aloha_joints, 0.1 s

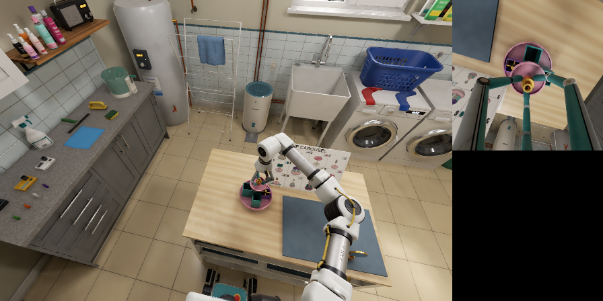R joints 84 27 -79 75 -98 96 150, 597 -67 191, 0 0 -100, 21 98 0, 28, tips 0 -19 198, 17 11 199, -20 8 200. Torso joints 451. Base. Camera 56 7 1111, 61 12 -78, 19 -98 0
[1.469, 0.468, -1.378, 1.311, -1.703, 1.681, 2.610, 0.16, 0.000, -0.019, 0.198, 0.017, 0.011, 0.199, -0.020, 0.008, 0.200, 0.451, 0.000, 0.000, 0.000]

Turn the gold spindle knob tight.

[1.479, 0.468, -1.396, 1.307, -1.689, 1.673, 2.017, 0.18, 0.000, -0.022, 0.198, 0.020, 0.012, 0.199, -0.020, 0.011, 0.200, 0.451, 0.000, 0.000, 0.000]
